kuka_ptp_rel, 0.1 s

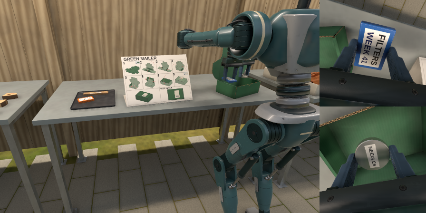R joints 70 36 -79 100 75 -92 51, 454 -140 130, -1 1 -100, -20 98 1, 55. L joints 83 28 -93 121 81 -88 94, 331 58 155, 0 1 -100, -1 100 1, 51. Torso joints 420. Base. Camera -636 754 475, 88 -24 -42, -26 -97 1

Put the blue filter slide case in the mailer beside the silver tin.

R: PTP_REL {A1 -0.89, A2 -2.02, A3 -0.70, A4 -3.65, A5 -1.04, A6 1.51, A7 -2.73}
R: GRIP(49.0)
L: GRIP(45.3)
